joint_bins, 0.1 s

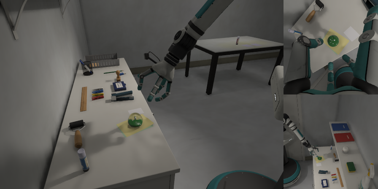R joints -16 23 119 71 16 87, 604 220 967, 43 38 -82, -60 -55 -57, 75, tips 0 -46 147, 112 -36 130, 27 37 146, -27 37 146, -110 -36 132. Torso joints 695. Camera 284 778 1309, 47 -74 -48, -85 -52 -3

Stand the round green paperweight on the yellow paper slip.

done
